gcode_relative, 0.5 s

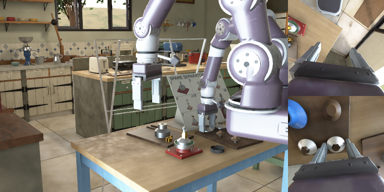R 403 -403 873, -1 1 -100, 33 94 1, 60. L 381 163 1111, 0 0 -100, 0 100 0, 94. Base. Camera -114 940 1315, 54 -82 -20, -84 -55 -1

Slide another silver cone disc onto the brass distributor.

T1 G91 G1 X0.0 Y0.0 Z16.8 A0.0 B0.0 C0.0 S49.6
